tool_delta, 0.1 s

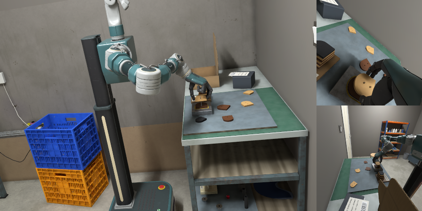R 141 520 1446, 2 100 0, 100 -2 -8, 53, tips 14 11 124, 24 79 125, 6 78 125, -10 42 57, -22 41 52. Camera 1458, -5 35 94, 99 15 0

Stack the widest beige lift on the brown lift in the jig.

R500500505500500500485t502508500i500497499m500495499r500500500l501499501
